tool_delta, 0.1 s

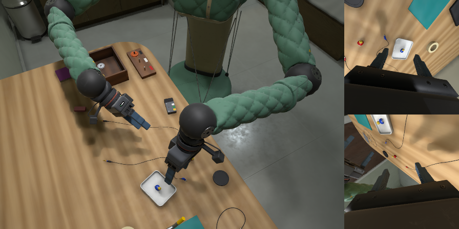R -101 709 452, 70 65 -32, -46 74 49, 70. L 15 697 283, -22 95 -23, -61 -32 -73, 69. Camera 1592, 0 82 57, 100 0 0

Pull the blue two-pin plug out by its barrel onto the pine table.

R499500500500500500500 L503498494498497499501
